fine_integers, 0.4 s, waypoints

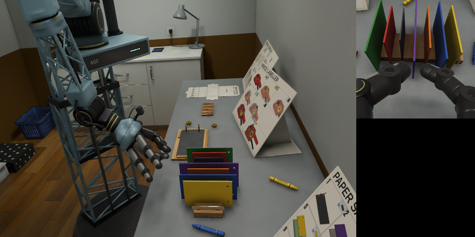R 585 -93 157, 64 50 -58, 62 -79 0, 11, tips 0 -19 175, 30 123 159, 0 16 178, -30 123 159. Camera 1268 -627 704, -67 60 -44, 70 71 -9
58529,-9252,15710,-24140,-8349,-12497,1146,0,-1867,17545,3034,12274,15880,0,1609,17812,-3034,12278,15877

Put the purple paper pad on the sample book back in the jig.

59546,-8382,12983,-24131,-8367,-12496,1165,0,-1860,17551,3034,12514,15707,0,1638,17823,-3034,12514,15706
